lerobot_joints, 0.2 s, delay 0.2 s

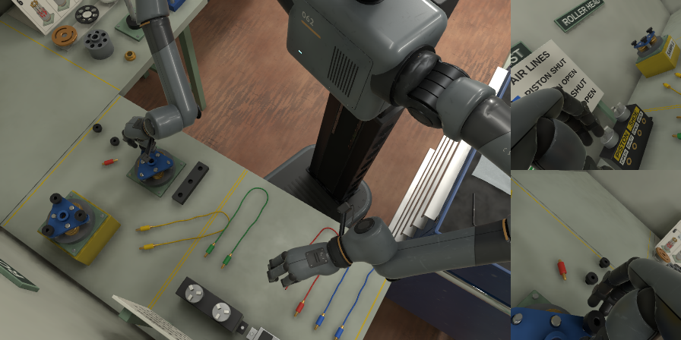R joints 68 63 -105 112 44 -82 148, 519 -277 948, 0 0 -100, 40 -92 0, 35, tips 17 21 123, 26 73 124, 6 73 125, -13 40 66. L joints -22 105 -21 127 -55 -17 134, 449 262 1070, 37 -9 -93, -84 39 -37, 36, tips 17 -21 124, 26 -73 125, 6 -73 125, -13 -40 67. Torso joints 816. Camera 598 357 2023, -24 -32 -92, -78 62 -1
{"right_j1.pos": 67.8, "right_j2.pos": 62.9, "right_j3.pos": -104.9, "right_j4.pos": 112.4, "right_j5.pos": 44.1, "right_j6.pos": -82.3, "right_j7.pos": 147.5, "right_grip.pos": 37, "right_thumb_x.pos": 16.6, "right_thumb_y.pos": 21.0, "right_thumb_z.pos": 123.3, "right_index_x.pos": 25.9, "right_index_y.pos": 73.2, "right_index_z.pos": 124.3, "right_middle_x.pos": 5.6, "right_middle_y.pos": 72.7, "right_middle_z.pos": 124.7, "right_ring_x.pos": -13.1, "right_ring_y.pos": 40.4, "right_ring_z.pos": 66.4, "left_j1.pos": -22.3, "left_j2.pos": 104.9, "left_j3.pos": -20.9, "left_j4.pos": 127.2, "left_j5.pos": -54.7, "left_j6.pos": -16.9, "left_j7.pos": 134.2, "left_grip.pos": 37, "left_thumb_x.pos": 16.9, "left_thumb_y.pos": -21.0, "left_thumb_z.pos": 123.8, "left_index_x.pos": 25.9, "left_index_y.pos": -73.3, "left_index_z.pos": 125.1, "left_middle_x.pos": 5.6, "left_middle_y.pos": -73.1, "left_middle_z.pos": 124.9, "left_ring_x.pos": -13.1, "left_ring_y.pos": -40.0, "left_ring_z.pos": 66.5, "t1.pos": 815.9}

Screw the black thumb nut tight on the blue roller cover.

{"right_j1.pos": 68.6, "right_j2.pos": 76.6, "right_j3.pos": -115.2, "right_j4.pos": 117.0, "right_j5.pos": 13.5, "right_j6.pos": -49.8, "right_j7.pos": 119.3, "right_grip.pos": 37, "right_thumb_x.pos": 16.4, "right_thumb_y.pos": 20.7, "right_thumb_z.pos": 123.3, "right_index_x.pos": 26.0, "right_index_y.pos": 72.9, "right_index_z.pos": 124.3, "right_middle_x.pos": 5.6, "right_middle_y.pos": 73.1, "right_middle_z.pos": 124.6, "right_ring_x.pos": -13.2, "right_ring_y.pos": 40.2, "right_ring_z.pos": 66.8, "left_j1.pos": -22.4, "left_j2.pos": 104.9, "left_j3.pos": -20.8, "left_j4.pos": 127.2, "left_j5.pos": -54.8, "left_j6.pos": -16.9, "left_j7.pos": 134.2, "left_grip.pos": 37, "left_thumb_x.pos": 17.1, "left_thumb_y.pos": -21.1, "left_thumb_z.pos": 123.8, "left_index_x.pos": 25.8, "left_index_y.pos": -72.8, "left_index_z.pos": 124.6, "left_middle_x.pos": 5.6, "left_middle_y.pos": -72.7, "left_middle_z.pos": 124.4, "left_ring_x.pos": -13.2, "left_ring_y.pos": -40.0, "left_ring_z.pos": 66.7, "t1.pos": 815.8}
